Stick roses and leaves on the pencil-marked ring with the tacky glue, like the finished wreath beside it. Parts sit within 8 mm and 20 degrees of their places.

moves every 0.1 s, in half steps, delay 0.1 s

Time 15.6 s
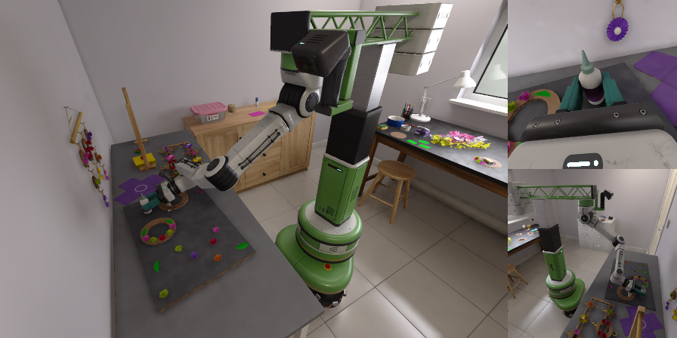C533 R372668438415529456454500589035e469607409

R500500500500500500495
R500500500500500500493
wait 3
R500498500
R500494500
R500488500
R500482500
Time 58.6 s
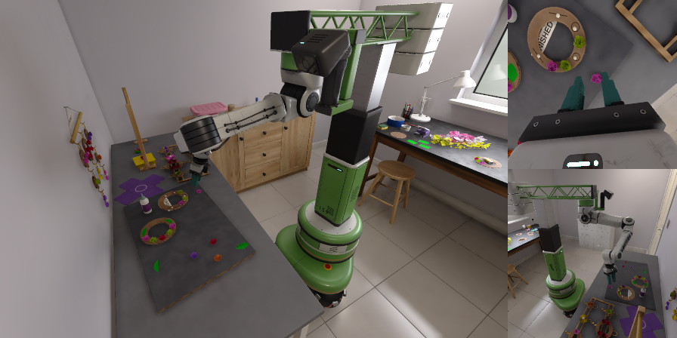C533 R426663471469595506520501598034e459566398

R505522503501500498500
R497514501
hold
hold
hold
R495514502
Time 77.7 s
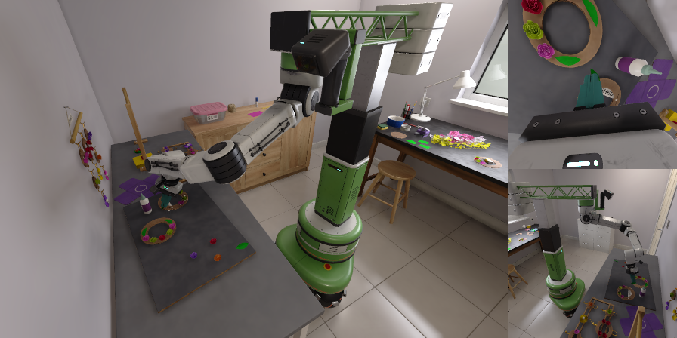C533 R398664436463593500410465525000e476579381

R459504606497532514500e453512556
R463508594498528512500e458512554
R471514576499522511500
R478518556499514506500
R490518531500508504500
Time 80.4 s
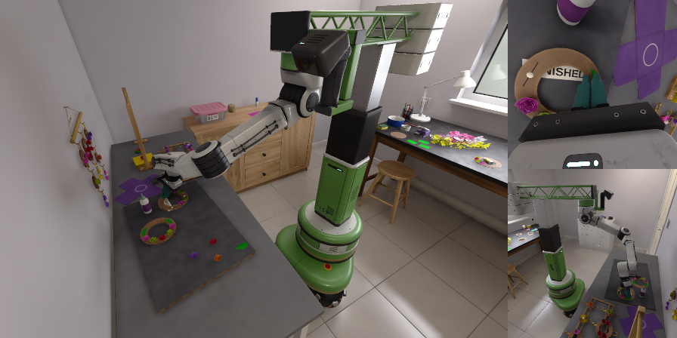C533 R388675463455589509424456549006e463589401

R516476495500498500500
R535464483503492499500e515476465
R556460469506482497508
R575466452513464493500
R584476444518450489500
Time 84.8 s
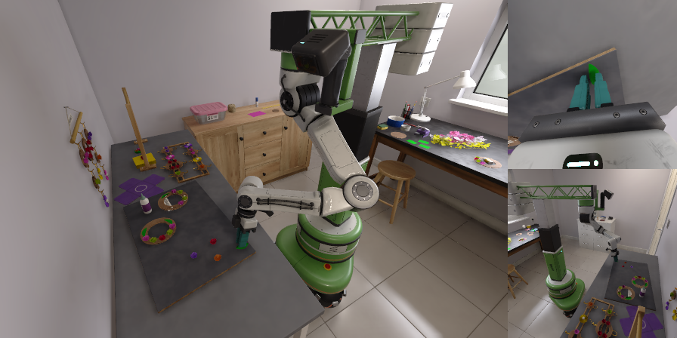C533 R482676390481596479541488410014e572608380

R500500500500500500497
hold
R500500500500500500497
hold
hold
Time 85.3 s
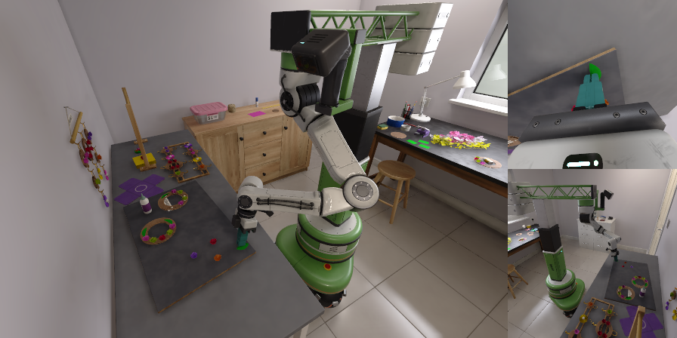C533 R482676390481596479541488410001e572608380

hold
R500486500
R495470504
R470460520498502499500
R445460538496504500500
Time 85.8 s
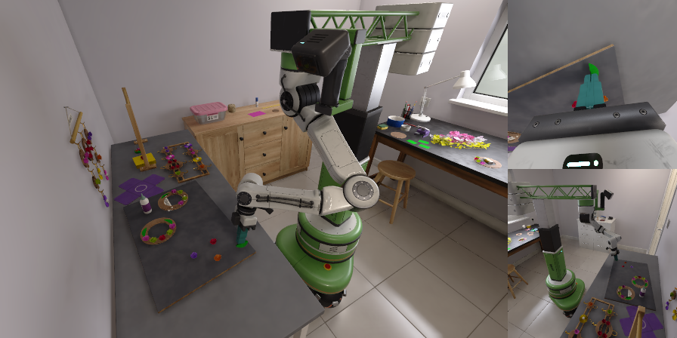C533 R481672391481596478541488410000e572607379

R420468554494506499500
R409478561489506499500
R402486564488508498500e355534501
R401488566488510498500e354526510
R401490566489510499500e358522521
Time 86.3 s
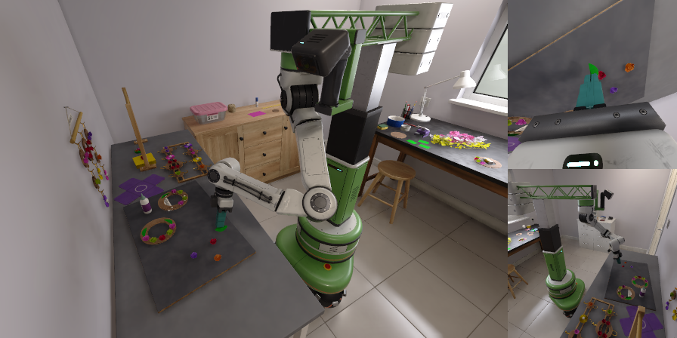C533 R459665406481594472535480409000e543615377

R401490566489510499500e361516532
R401492566489510496500e366506539
R401494566488510498500e370498549
R402498569488510498500e377492553
R401498566488508498500e381486557
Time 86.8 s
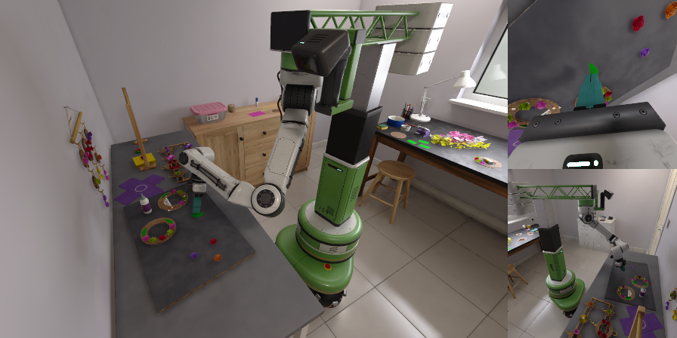C533 R433664423482592464526469409000e507618386

R401500566489508499500e387478563
R402502564489510499500
R407504560490510497500
R414508555490510497500
R432512544492508498500
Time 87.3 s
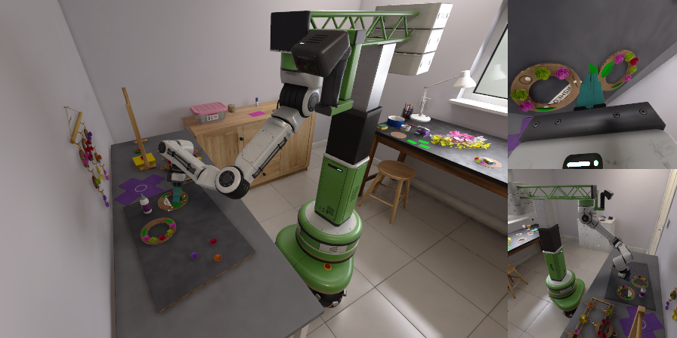C533 R407665440482588456518459410000e478613403

R450518532
R472520514497502501500
R489518503
R498512499
R500504500
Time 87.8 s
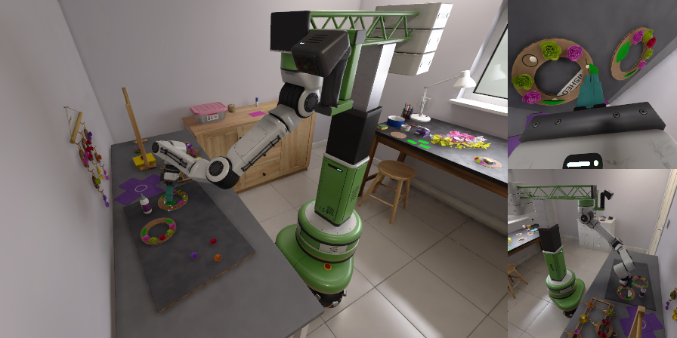C533 R399669446482587454515456412000e468611415

hold
hold
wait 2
R500512500
R503522499
R503526499e503504504
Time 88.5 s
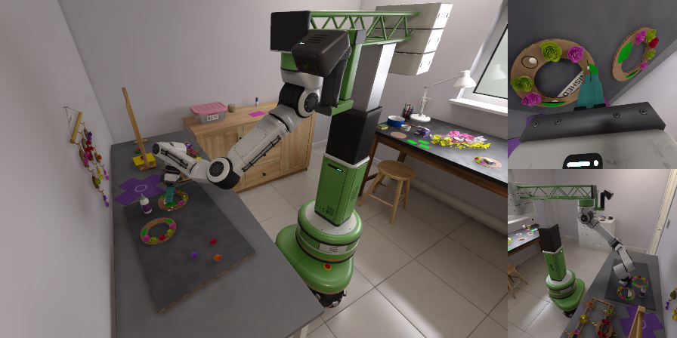C533 R399671446482587454515456411000e469611415

R500520500
R499512502
R502508501500500500510
R503504499500500500508
hold
hold
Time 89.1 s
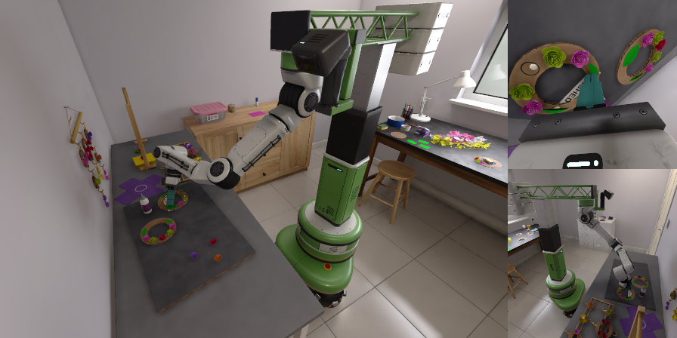C533 R399675446482587454515456412000e469612416

hold
R500500500
hold
hold
R502486505
R507470513
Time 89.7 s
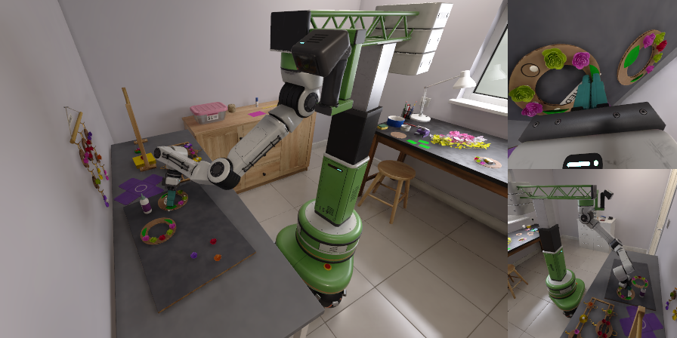C533 R399675446482587454515456411006e469612416

R520448513502498501500
R534434505503498502528
R556440474509496505500e537502438
R575456443513494505500e568514414
R586472424517492507500e595524409
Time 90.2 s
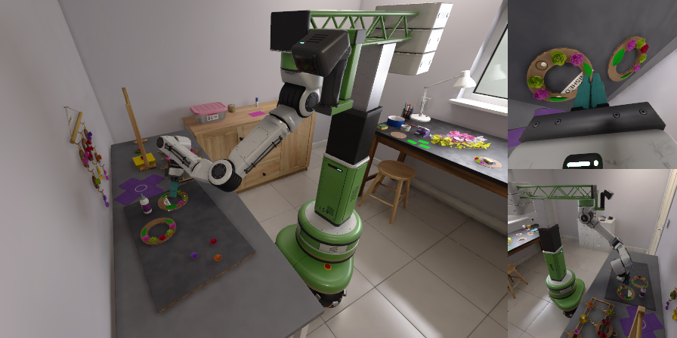C533 R406663446481588456517459410006e472612409

R588480421517492507500e610526415
R587488418518492505500e621524423
R587492418518492505500e628520434
R585496417519490506500e635516443
R585500417519490506500
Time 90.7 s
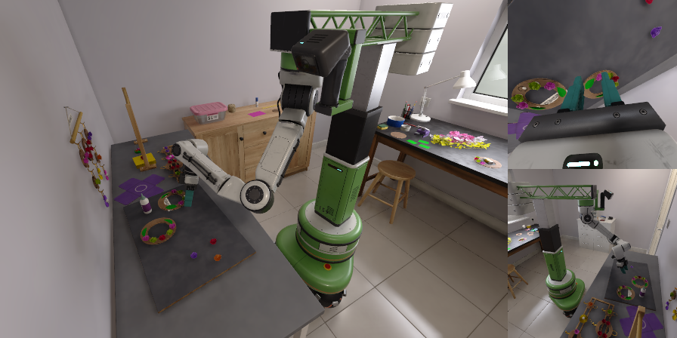C533 R428657425477592469526475407034e502617387

R584504416519490504500
R581508417519492504500
R575514423519492504500e637496489
R567520430516492504500e619492500
R546530446512494502500e587496508
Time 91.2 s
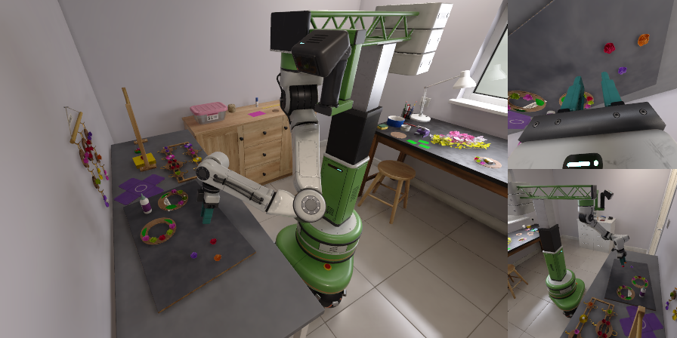C533 R450659404474595484534493406034e539619380

R528536463509496500500e555502512
R511532481504498500500e525504509
R499522493
R498512499
hold
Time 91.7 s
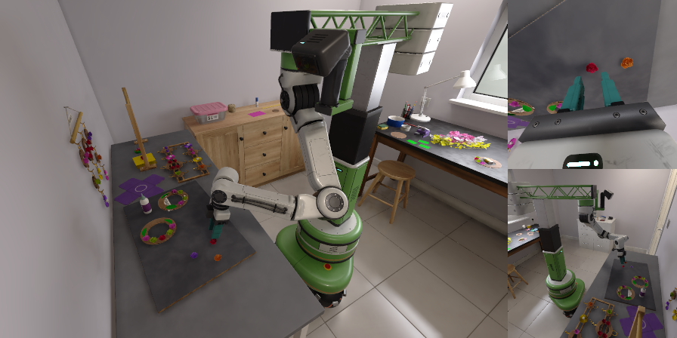C533 R457666395473596489537500407034e553619382

R500500500
hold
R498502499
R497514498
R492530498
R489538496
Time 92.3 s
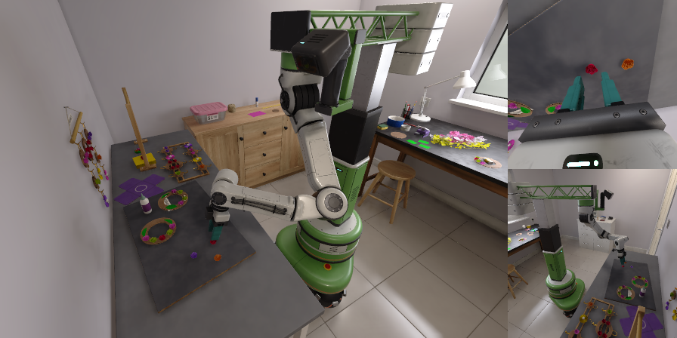C533 R456668395473596489537500407034e553620382

R490538494
R492528498
R496514500
R498506499
hold
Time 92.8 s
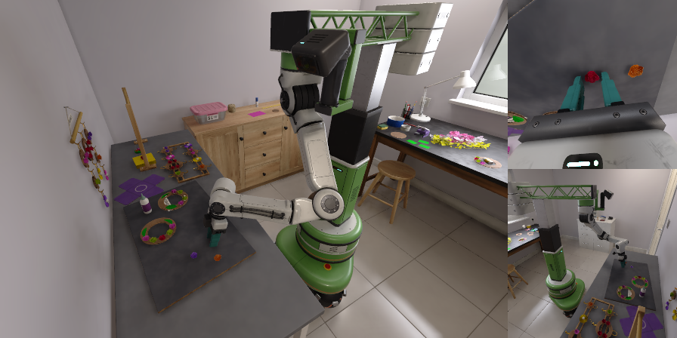C533 R454676394473596489537500407034e551622384

hold
R500498500500500500486
hold
hold
hold
hold
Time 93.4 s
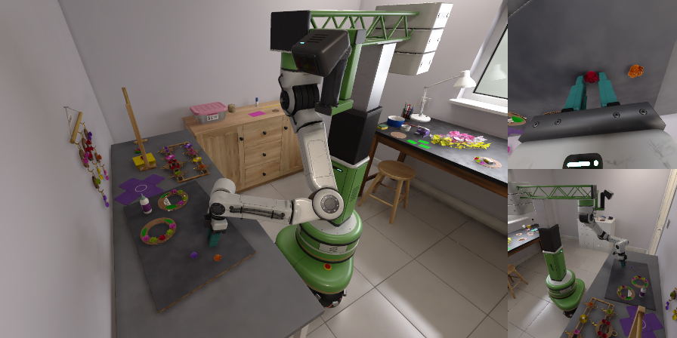C533 R454677394473596489537500407025e551622384

hold
hold
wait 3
R502484501
R496468507500502500500
R479458534501510498500
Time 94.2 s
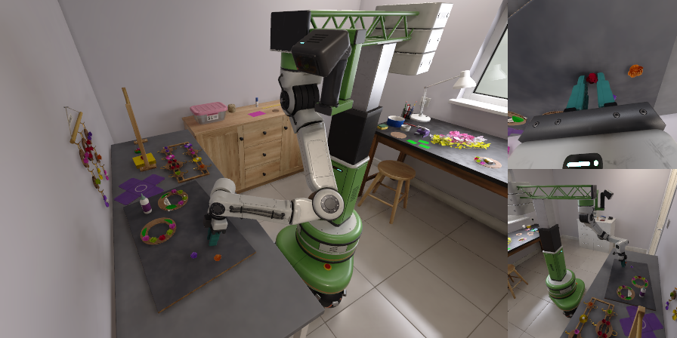C533 R454675394473596489537500407021e551622384

R458458566501522498500
R441466593500536496500
R433476607500546496500e392492488
R429484614502552497500e387488497
R429486614503554499500e389488507
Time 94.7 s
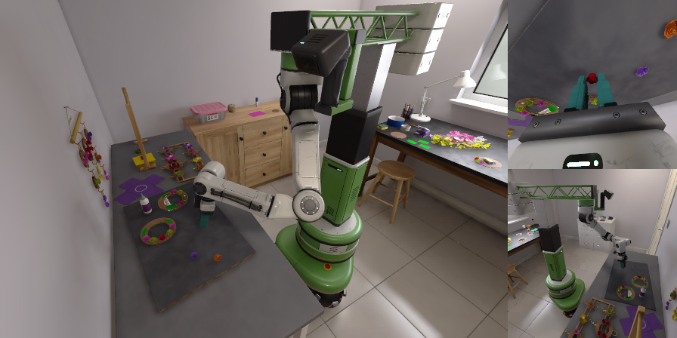C533 R442666412474596496514500401021e533621381

R429490614502556501500e388488515
R429494614501556503500e391486524
R428496616503554504500e393484532
R431498615504554505500
R433502607503552506500
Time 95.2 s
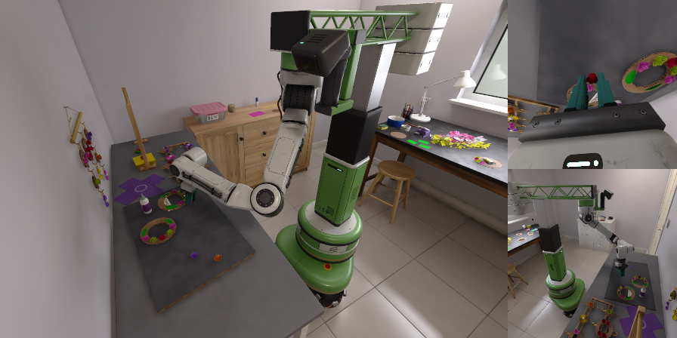C533 R424664442476596510464501407021e503617386

R440508595502548508500
R453514577503536506500
R464520556502524505500
R479522529
R492520510
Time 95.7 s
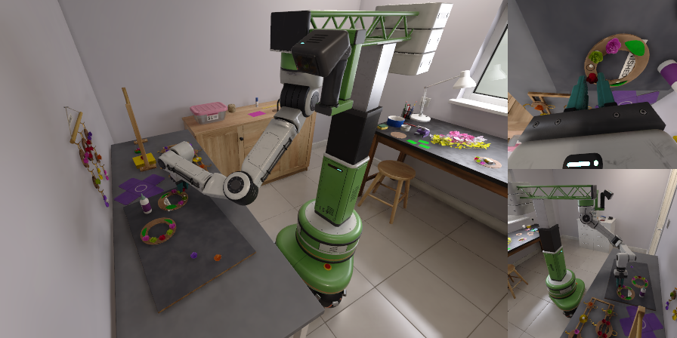C533 R410667466478595521432501427021e484614397

R500512500502500501500
hold
hold
hold
R500512500e501498498
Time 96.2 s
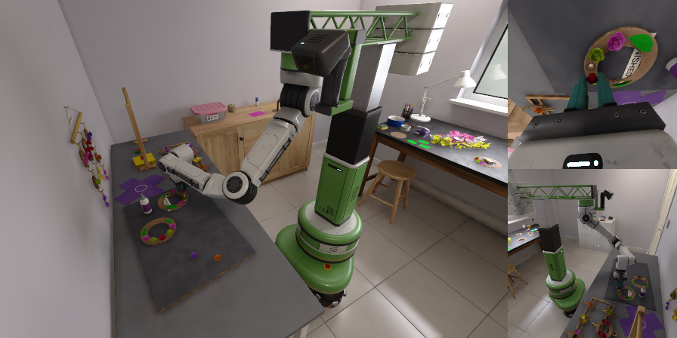C533 R409670467477595522431500428021e484615399

R503522499
R503524499
R503522499
R500514500
R500506500500500500513
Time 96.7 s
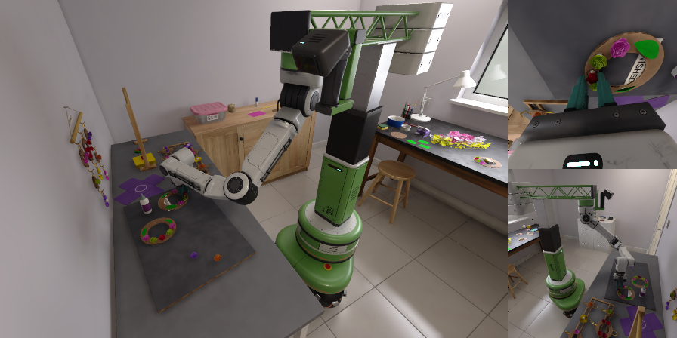C533 R409675467477595522431500428021e485617399

hold
hold
hold
hold
hold
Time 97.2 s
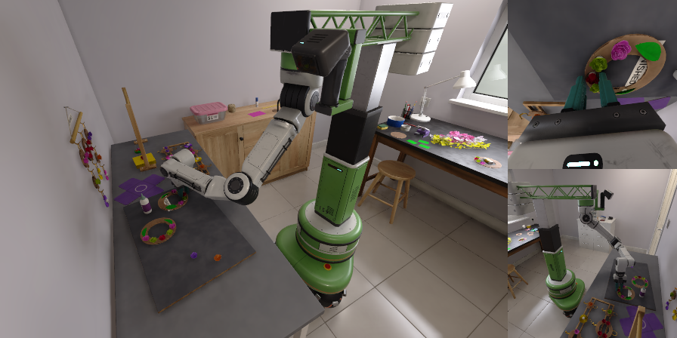C533 R409675467477595522431501428031e485617399

hold
hold
R504482497
R510462490
R525432475
R542410462500500500540
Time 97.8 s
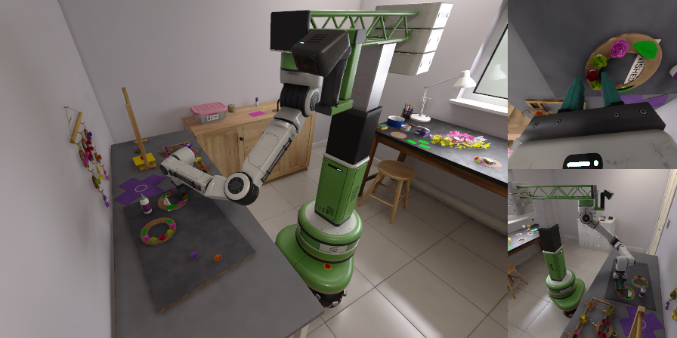C533 R410672466477595522431500428034e486616398

R557406447500500500540e540470437
R565416440500500500540e549472436
R562434446500500500540e551478446
R552450456501500498540
R535468469499500497540
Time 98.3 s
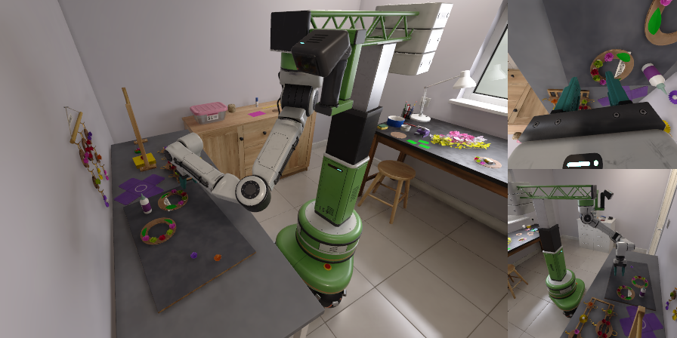C533 R424650453476595522431500427053e496610383

R521482479498500499532
R511492492
hold
hold
hold
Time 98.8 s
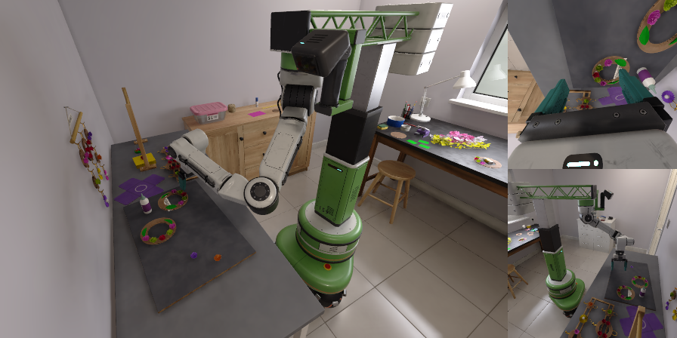C533 R430645448477595522431500427094e501608379

hold
hold
hold
hold
hold
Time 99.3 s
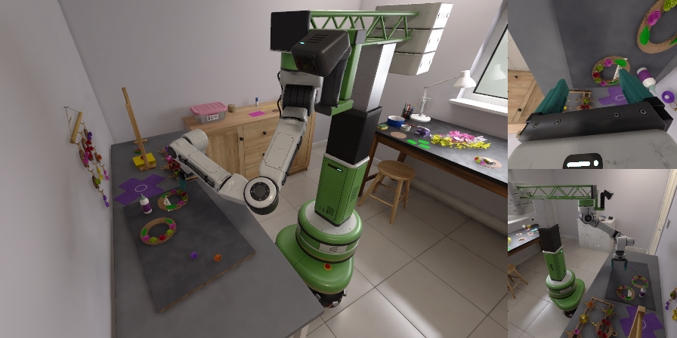C533 R429645448477595522431500427094e501608379

hold
hold
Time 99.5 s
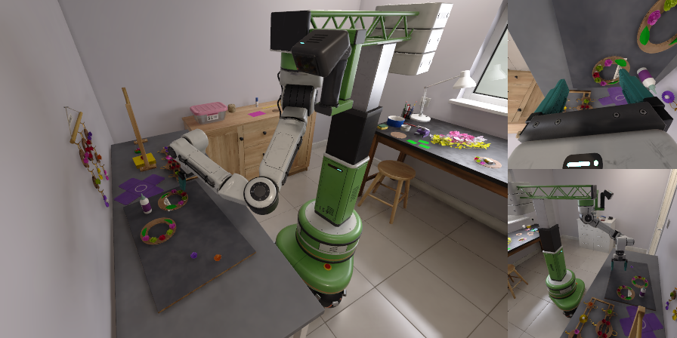C533 R429645448477595522431500427094e501608379

hold
hold
hold
hold
hold
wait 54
done
